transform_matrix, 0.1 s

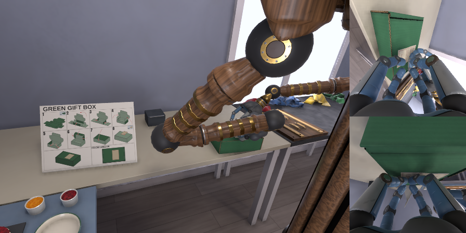R 558 -96 100, 9 69 -72, -63 60 49, 13, tips 0 -13 175, 14 1 175, 0 19 178, -19 0 178. L 449 -63 140, 76 -24 -61, 58 69 44, 24, tips 0 22 178, 21 0 178, 0 -22 178, -21 0 178. Base. Camera -253 597 632, 84 -32 -44, -34 -94 4
right matrix: -0.770 -0.632 0.091 0.558 -0.408 0.597 0.691 -0.096 -0.491 0.494 -0.717 0.100; gripper: 0.013; thumb: 0.000 -0.013 0.175; index: 0.014 0.001 0.175; middle: 0.000 0.019 0.178; ring: -0.019 0.000 0.178
left matrix: -0.310 0.576 0.756 0.449 0.684 0.688 -0.243 -0.063 -0.660 0.442 -0.607 0.140; gripper: 0.024; thumb: 0.000 0.022 0.178; index: 0.021 0.000 0.178; middle: 0.000 -0.022 0.178; ring: -0.021 0.000 0.178
base: 0.000 0.000 0.000

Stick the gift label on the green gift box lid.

right matrix: -0.771 -0.631 0.090 0.558 -0.409 0.598 0.689 -0.096 -0.488 0.494 -0.719 0.096; gripper: 0.019; thumb: 0.000 -0.020 0.178; index: 0.019 0.000 0.178
left matrix: -0.355 0.665 0.657 0.460 0.651 0.680 -0.336 -0.049 -0.671 0.309 -0.675 0.137; gripper: 0.022; thumb: 0.000 0.021 0.179; index: 0.022 0.000 0.179; middle: 0.000 -0.022 0.179; ring: -0.022 0.000 0.179
